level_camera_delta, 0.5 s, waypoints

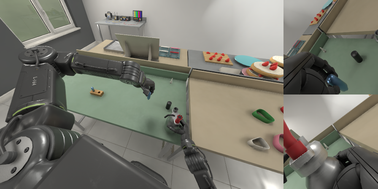R 180 514 245, -67 20 71, 73 -1 69, 66, tips 14 0 104, 18 78 105, 4 79 105, -10 79 102, -22 76 91. L 35 381 345, 0 100 0, -71 0 -71, 8, tips 13 -30 104, 21 -54 106, 5 -47 103, -9 -36 47, -19 -35 43. Base. Head 27 48. Camera 1395, 0 75 67, 100 0 0

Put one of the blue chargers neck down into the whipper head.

R501503500499500500485t498550487i498469497m499485499r500493500l500498501 L632470439500499500492t501494498i498508497m500500500r500501502l501501502 B500500500
